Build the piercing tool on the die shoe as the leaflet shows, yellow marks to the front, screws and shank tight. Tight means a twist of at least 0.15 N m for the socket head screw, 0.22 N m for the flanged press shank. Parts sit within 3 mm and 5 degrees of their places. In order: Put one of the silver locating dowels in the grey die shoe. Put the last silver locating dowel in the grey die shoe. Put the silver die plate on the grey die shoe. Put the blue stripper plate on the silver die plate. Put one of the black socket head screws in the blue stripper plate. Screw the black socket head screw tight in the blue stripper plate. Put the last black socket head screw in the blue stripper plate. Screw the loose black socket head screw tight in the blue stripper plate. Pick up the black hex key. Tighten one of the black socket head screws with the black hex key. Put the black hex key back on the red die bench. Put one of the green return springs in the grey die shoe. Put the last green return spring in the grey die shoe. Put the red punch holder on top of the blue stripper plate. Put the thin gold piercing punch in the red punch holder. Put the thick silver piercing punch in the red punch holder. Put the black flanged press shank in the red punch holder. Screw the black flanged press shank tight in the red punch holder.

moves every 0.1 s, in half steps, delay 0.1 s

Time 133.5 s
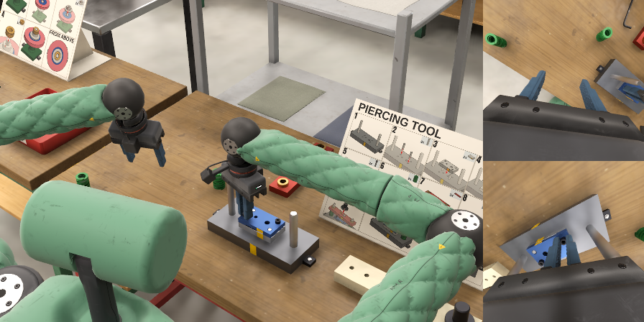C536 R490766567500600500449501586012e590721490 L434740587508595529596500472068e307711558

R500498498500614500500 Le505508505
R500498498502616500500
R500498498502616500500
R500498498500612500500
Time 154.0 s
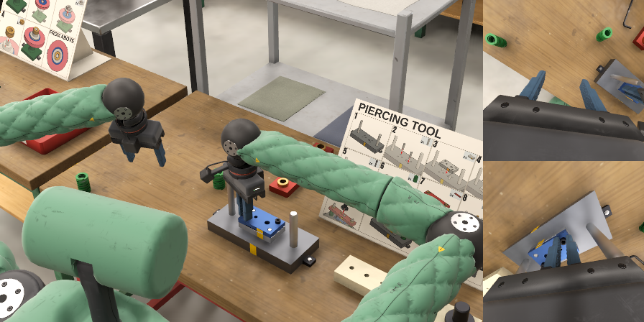C536 R490767567500600500458500591012e590722490 L434740587508595529596500472068e307712558

R500496496500614500500
R500496496500614500500
R500496496500614500500
R500496496500616500500
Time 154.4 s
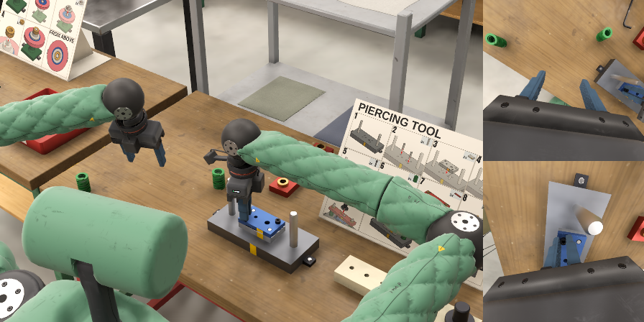C536 R490767567500600499538500592012e590722490 L434740587508595529596500472068e307712558

R500496496500616500500e496492503
R500496496500612500500
R500496496500614500500
R500496496500614500500
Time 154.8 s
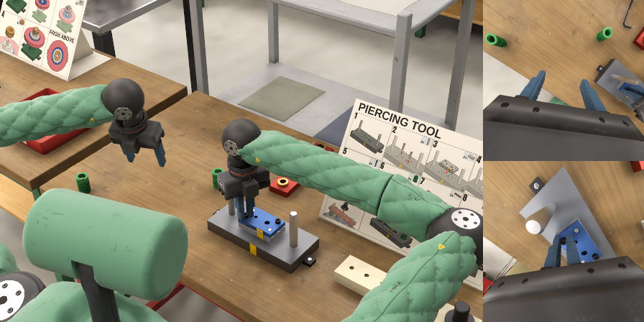C536 R490767567500600500594500533012e590720490 L434740587508595529596500472068e307713558

R500496496500616500500
R500496496500614500500
R500496496500616500500
R500496496500614500500
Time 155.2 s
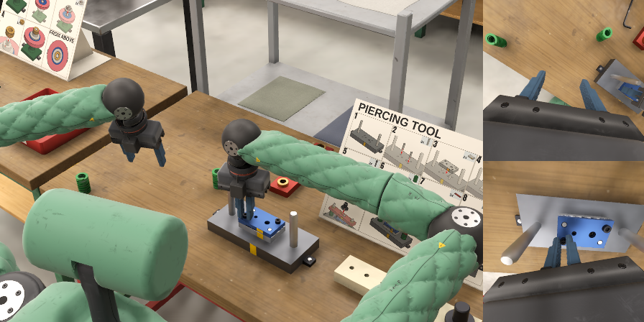C536 R490767567500600500588500453012e590719490 L434740587508595529596500472068e307713558

R500496496500614500500
R500496496500614500500
R500496496500614500500
R500496496500612500500
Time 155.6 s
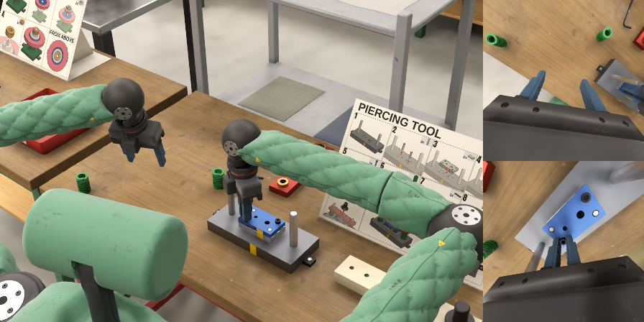C536 R490767567500600500524500403012e590717490 L434740587508595529596500472068e307713558

R500496496500582500500
R500496496500538500500
hold
hold
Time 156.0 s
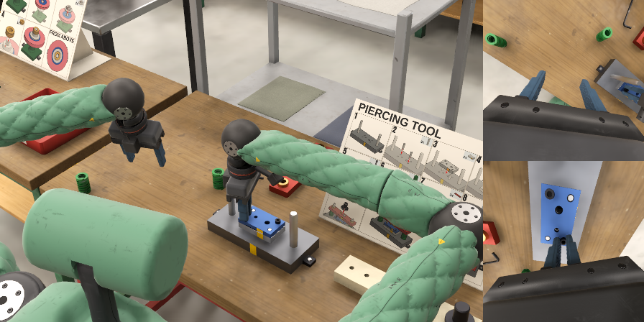C536 R490767567500600500468500405012e590716489 L434740587508595529596500472068e307713558

R500496496500494500515
R500496496500484500508
R500496496500448500500
R500498498500410500500
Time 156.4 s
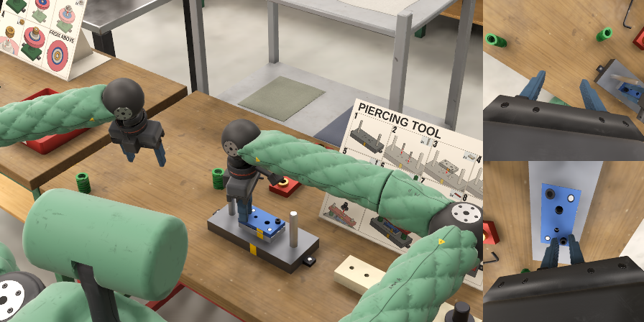C536 R490767567500600500472500404020e590716489 L434740587508595529596500472068e307713558

R500498498500388500500
R500498498500386500500
R500498498500388500500
R500496498500388500500
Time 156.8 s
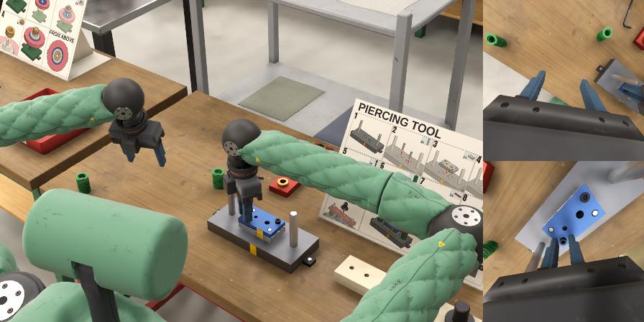C536 R490767567500600500543500410020e590718490 L434740587508595529596500472068e307713558

R500496496500386500500
R500496496502384500500
R500498498502388500500
R500498498500386500500
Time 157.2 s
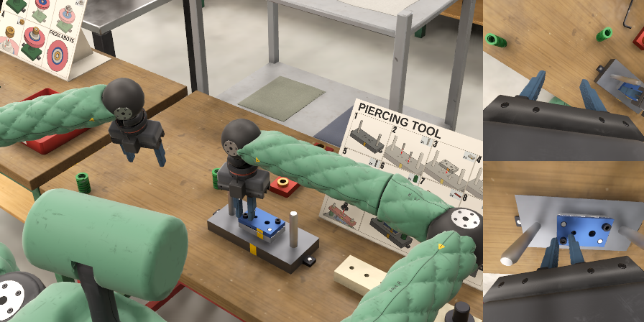C536 R490767567500600500595500470020e590720490 L434740587508595529596500472068e307713558

R500498498500386500500
R500496498500388500500
R500496496500388500500
R500496496500386500500
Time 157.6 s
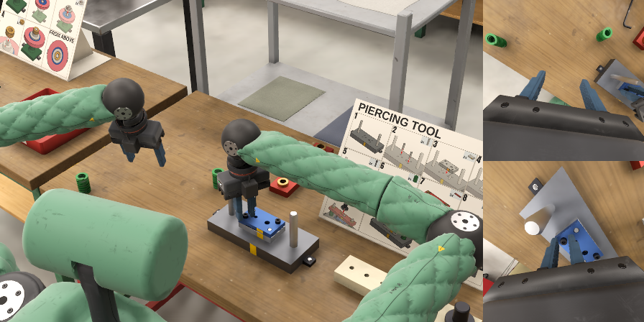C536 R490767567500600500587500550020e590722490 L434740587508595529596500472068e307713558

R502498496500388500500
R502498498500388500500
R500496498500386500500
R498496498500388500500
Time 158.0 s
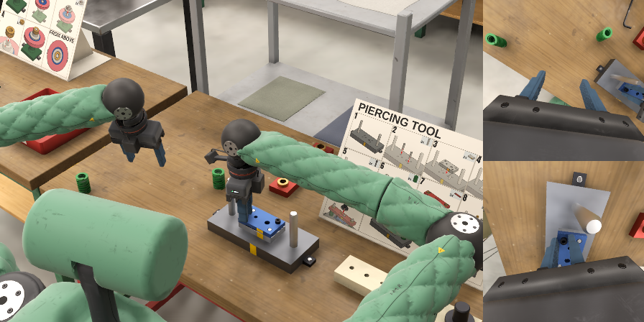C536 R490767567500600499522500597020e590723490 L434740587508595529596500472068e307713558

R500496496500386500500
R500498496500386500500
R500498498500386500500
R500498498500396500500
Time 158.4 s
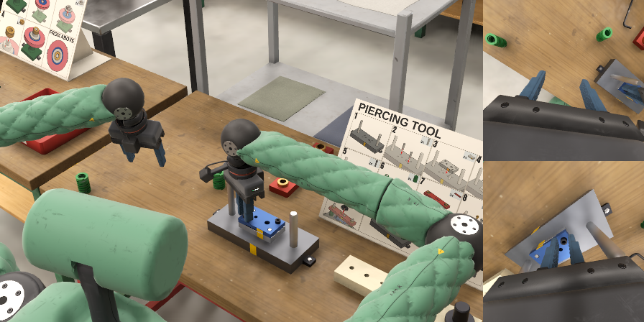C536 R490767567500600500443500582020e590724490 L434740587508595529596500472068e307713558

R500496498500432500500
R500496496500474500500
hold
hold
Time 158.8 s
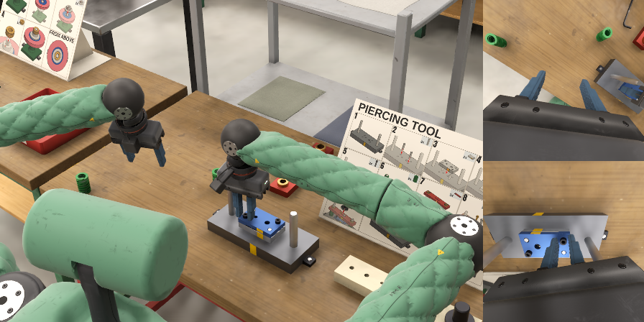C536 R490767567500600500410500544020e590724490 L434740587508595529596500472068e307713558

R500498498500514500480e495502505
R500498498500532500500
R500498498500566500500
R500498498502594500500
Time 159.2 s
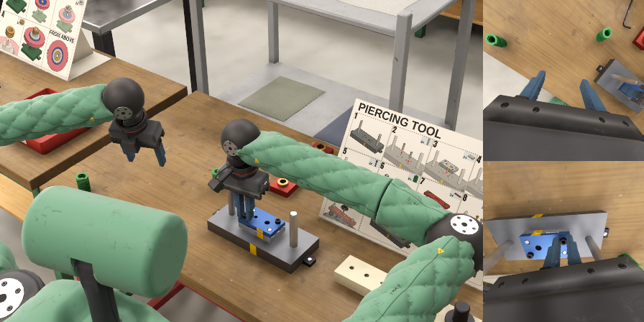C536 R490767567500600500416501554013e590724490 L434739587508595529596500472068e307712558

R500498498502608500500e496498503
R500498498500610502500
R500498498500612502500
R500498496500612500500
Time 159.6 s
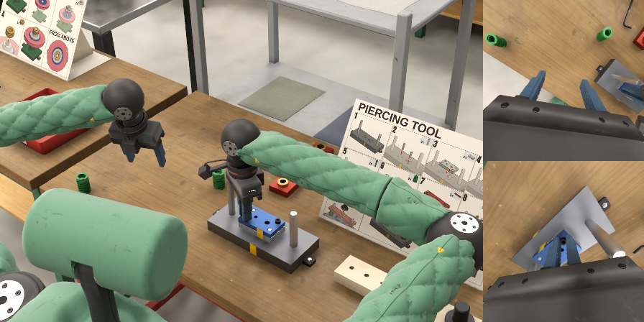C536 R490767567500600500473500596012e590723490 L434740587508595529596500472068e307713558

R500498496500610500500
R500498496500612500500
R500498496500610500500
R500498496500614500500
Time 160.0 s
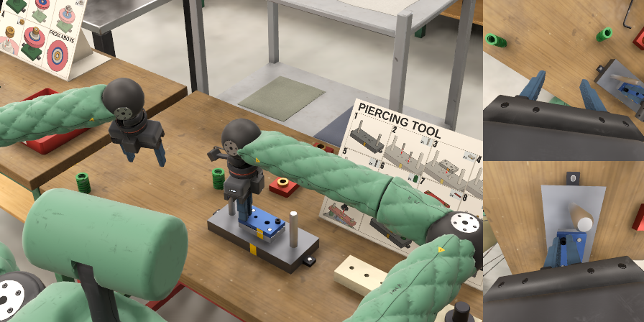C536 R490767567500600499552501586012e590722490 L434740587508595529596500472068e307713558

R500498496500612500500
R500498496500612500500
R500498496500612500500e496492503
R500498496500612500500
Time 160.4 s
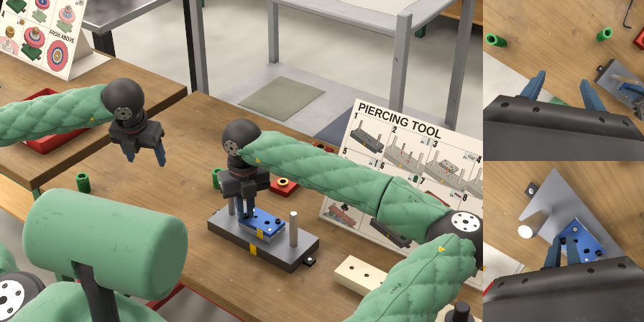C536 R490767567499600500598501521012e590722490 L434740587508595529596500472068e307713558

R500498496500610500500
R500498496500612500500
R500498496500612500500
R500498498500608500500
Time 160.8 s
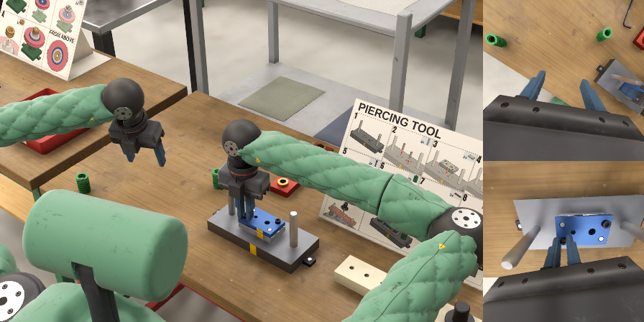C536 R490767567500600500583500444012e590719490 L434739587508595529596500472068e307713558

R500498498500588500500
R500498498500568500500
R500498496500558500500
R500498496500554500500
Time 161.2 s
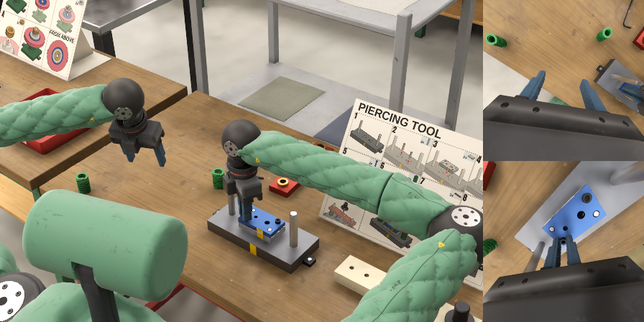C536 R490767567500600500531500405012e590718490 L434740587508595529596500472068e307713558

R500498496500554500500
R500498496500556500500
R500498496500554500500
R500498496500550500500
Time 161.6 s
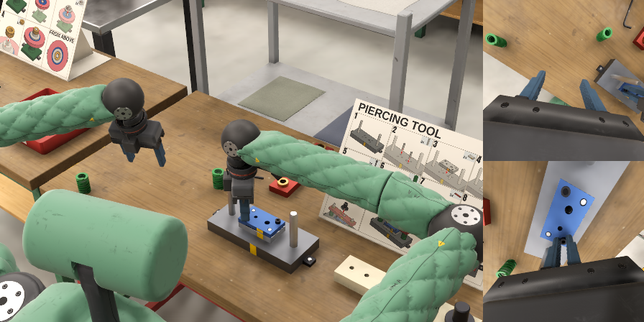C536 R490767567500600500492500400012e590718490 L434740587508595529596500472068e307713558

R500498496500532500500
hold
hold
R500498496500500500514 L500496496500500500460
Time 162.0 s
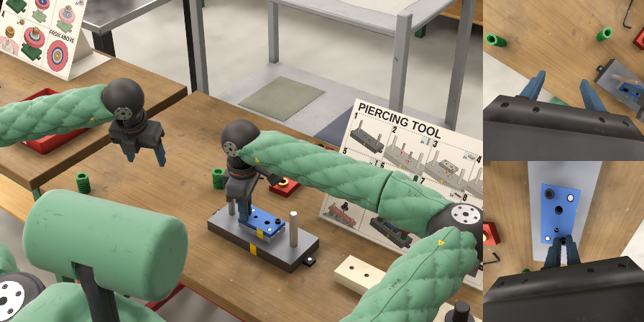C536 R490767567500600500469501405012e590717490 L434740587508595529596500472068e307713558

L500496496500500500460
L500496496500500500460
R500496498 L500496498500500500464
R500496498
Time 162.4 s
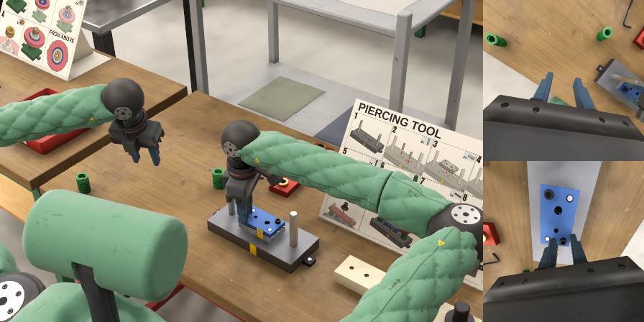C536 R490768567500600500468500405026e590717490 L434739587508595529596500472030e307713558

hold
hold
L502498496
R500492498 L504498499
R502472496 L521500513500508500500
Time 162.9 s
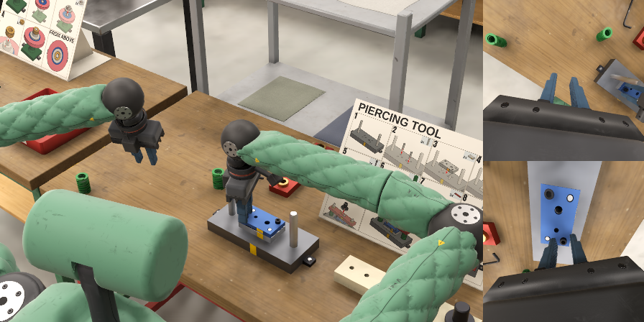C536 R490768567500600500468500405026e590717490 L434740587508595529596500472026e307713558

R507446493500498500500 L541502527498520500500
R527428481498488498500 L560506540496548501500
R547424465499476494500 L565506546496572503500e546500534
R564432452499466492500 L569508549495586505500e552496537
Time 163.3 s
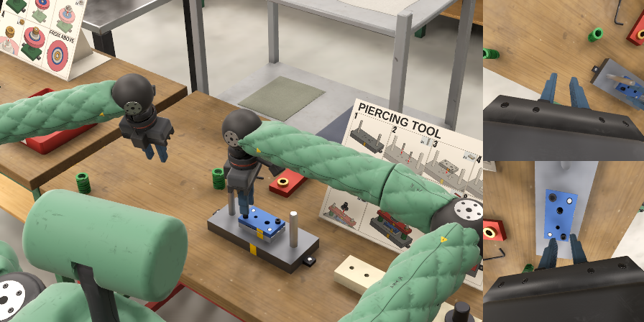C536 R493759566501600500472500404026e591712488 L441741593512596525590500456026e313713562

R575448445499464492500 L565506544495588505500
R578466443497464492500 L561506542495588505500
R582470442499462490500 L563508546497592506500
R582476442499462490500 L563510546499590508500
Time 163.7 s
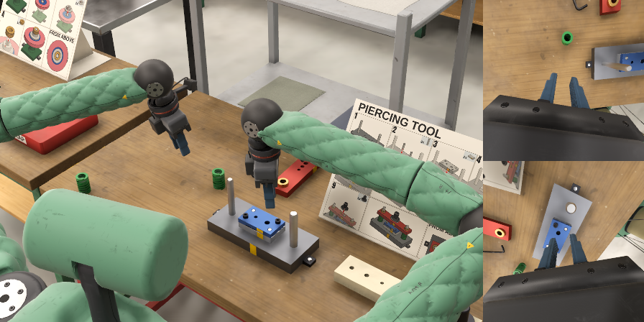C536 R507748555507600500497500400026e601706476 L455743603519598510546500411026e324713570

R584478438501462490500e550472420 L563512544499592508500e591502548
R586482436501462492500e550458409 L563512544501592508500e595500544
R582484438501462492500e545474411 L559512542503588506500e596504542
R582488440503462490500 L559516542505588507500e600508539
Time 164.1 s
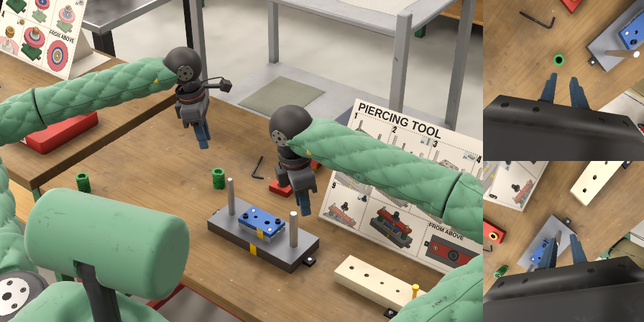C536 R525744543513599504525501403026e612700458 L468746614516599497481500402026e340713578

R584490442503464490500 L559518544505588507500e601508535
R586490440503464492500 L561522544507592507500e601506531
R586490438503462492500 L559526544507592505500
R584492438505462493500 L556530539509588505500
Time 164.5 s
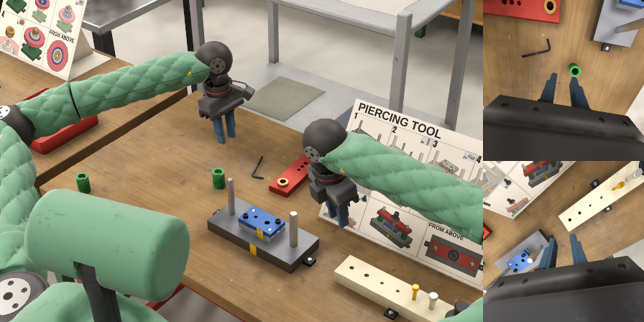C536 R543742531517598510550500414026e622700437 L481751623507599492425500433026e359713585

R582492438507464493500 L554534539510588503500
R582492438507464493500e529526381 L550542534510590501500
R584492440505464493500e523526380 L544550532510588499500
R577494445505470495500e516528389 L533560524508572499500
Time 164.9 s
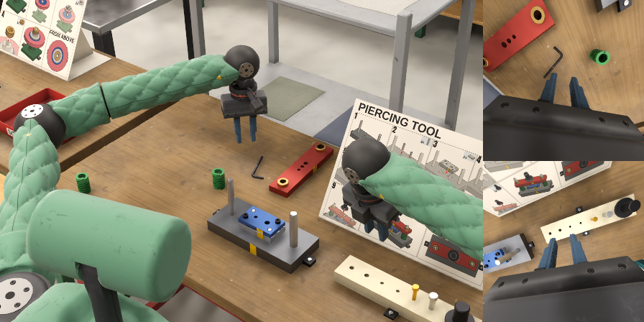C536 R560741518518596519572501430026e630705411 L492759632500600495400500492026e374716588

R566496452504480497500e510528404 L522564517506552499500
R553494460502490498500e505518428 L511558511504530499500
R536494472500496500500 L503542504
R516494486 L498520500
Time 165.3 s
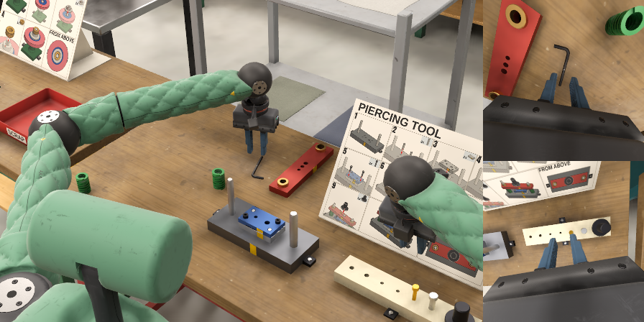C536 R575740508517595525582501443026e632709389 L498772636500600499405500532026e380721589

R505496495
hold
hold
hold
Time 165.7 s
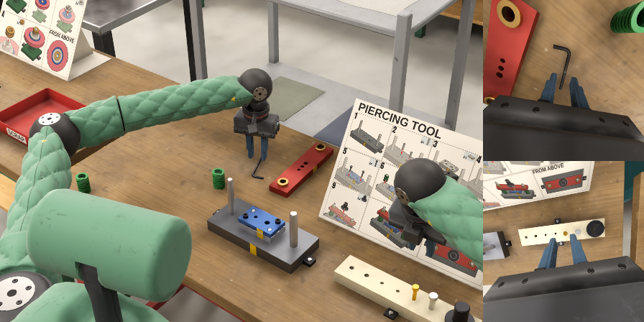C536 R578740506517595525582501443026e632710386 L498775636500600500405500532026e380722589

hold
hold
R494496501 L494498499
R492496501 L494498501
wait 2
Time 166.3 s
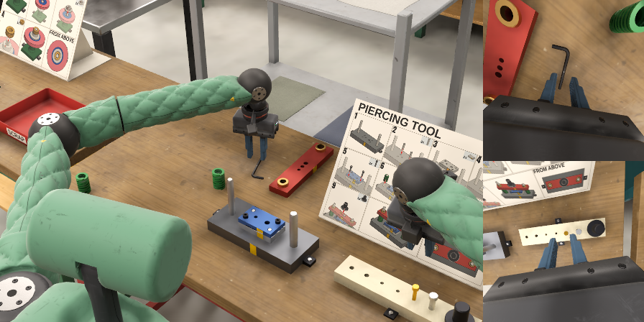C536 R577740507517595525582501443026e632710387 L498775636500600500405500532026e379722589

hold
Re501492508 L498510498e514502504
L498522498
L498526498
L498526498
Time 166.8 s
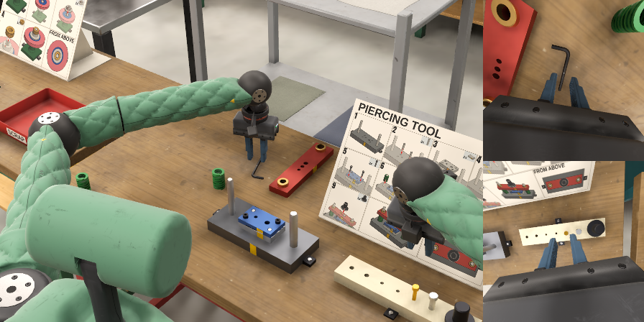C536 R577739507517595525582500443026e632708386 L498777636500600500405500532026e379722589

L498518498
L498510498
L496502500
L498498500
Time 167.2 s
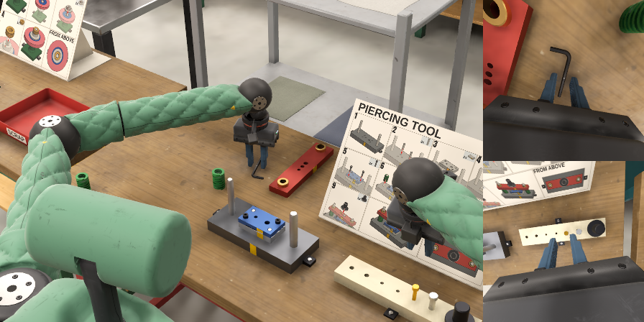C536 R577740507517595525582500443026e632708386 L498782636500600500405500532026e379724589

hold
hold
L498498500500500500474
hold
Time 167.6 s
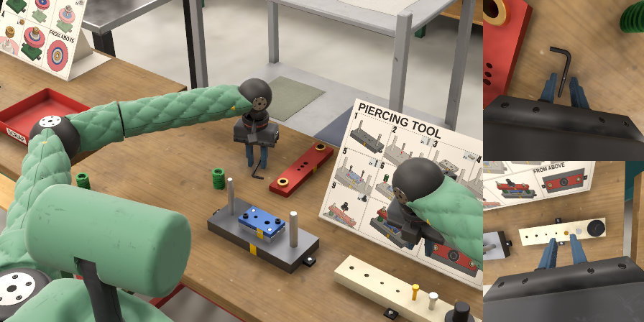C536 R577740507517595525582501443026e632708386 L498782636500600500405500532026e379724589

hold
hold
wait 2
R476494515 L495472495500498500500
R454492533500498500500 L491448491496492501500
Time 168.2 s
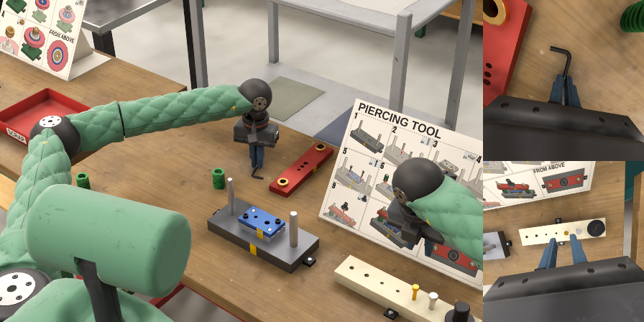C536 R577740507517595525582501443026e632708386 L498782636500600500405500532006e379724589

R430488548500496504500 L481434477483476504500
R416484558501494508500 L470436462471458505500
R407482565501494512500e489484607 L463436453465448504500
R407478565500492514500 L460440449464446502500
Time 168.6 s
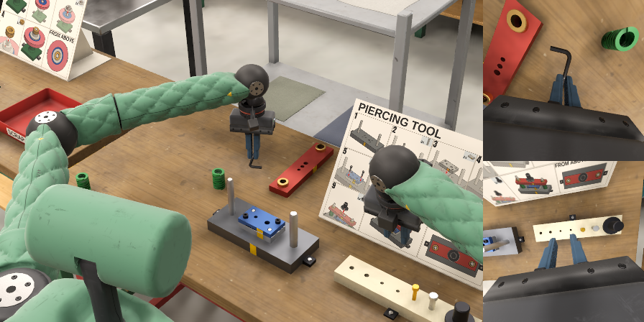C536 R564738516513596525584503445026e631706403 L494770631499599489401500516006e377721589

R408476563502492516500 L458444446462446497500
R406476563502490516500 L457444444461446493500
R406474563502490516500e474494600 L457446442461444491500e432510483
R407474565500490516500e469496601 L457448440463444487500
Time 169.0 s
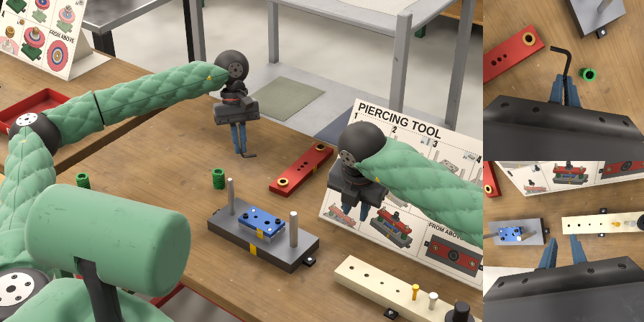C536 R545734530501597526586512450026e627703423 L486759621509593465403501477006e367721587

R410474563500492516500e466498599 L457450440466446484500
R409474565500492516500e461502600 L455450440466444480500
R408472563502490518500e458504596 L455452438467444476500
R412474560500490516500 L457454438471444472500
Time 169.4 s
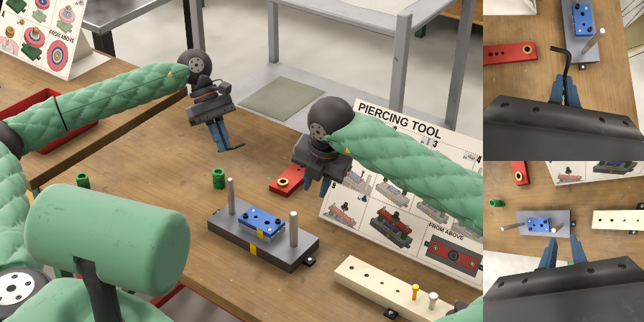C536 R526729544488596525587522456026e620700444 L477749609535580452420500441006e345723581

R412474562500492516500 L456456436473444471500
R412472564500492516500 L455458438478446469500
R412474562500492518500 L459464441483454472500
R412474562500490518500 L462468445487462476500
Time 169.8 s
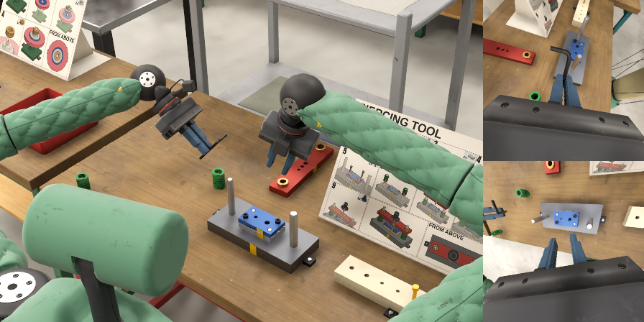C536 R507724558476594523586532461026e611700462 L468741597567562459448500414006e318726567

R412474564500490516500 L469476454492476483500
R414476562500492516500 L478484465497488492500
R414480562498492516500 L488492480
R416482560498492516500 L497496492
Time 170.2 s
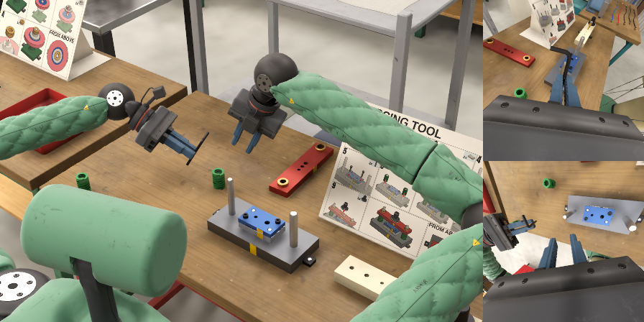C536 R488719572463591520584542466026e598702479 L461736587581550470466500406006e302726554

R423488555500494514500
R434496544501494510500
R461512525501496506500
R481522508
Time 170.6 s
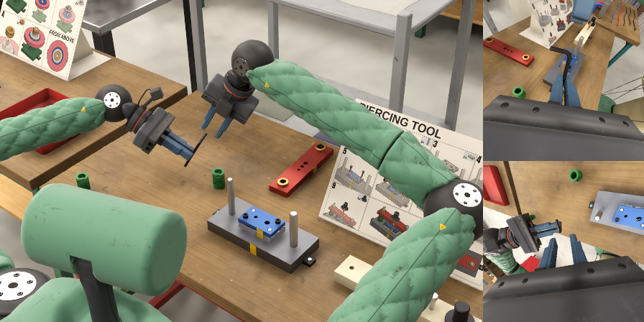C536 R471717584454587517582549470026e586705492 L461736587581550471466500406006e301726553

R498516500
hold
R500498496
hold
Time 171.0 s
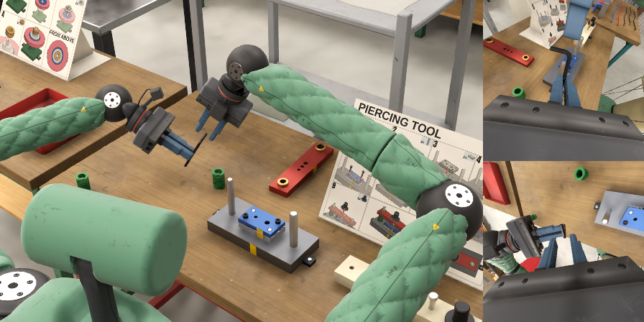C536 R469720586453586517581550471026e584707494 L461736587581550471466500406006e301726553

hold
hold
R502496496 L502496496
R505496495 L505496495
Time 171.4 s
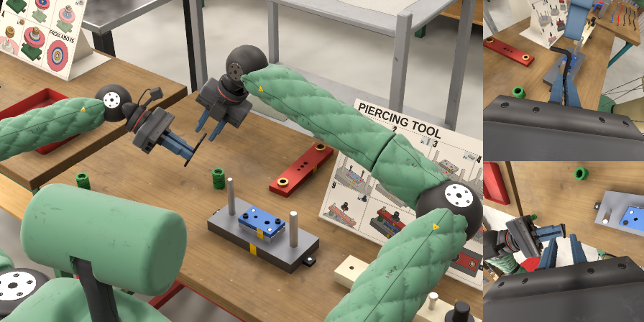C536 R469721586453586517581550471026e584707494 L461736587581550471466500406006e301726553

R505496495
hold
hold
R499500496498502500500
R494512499496510503500
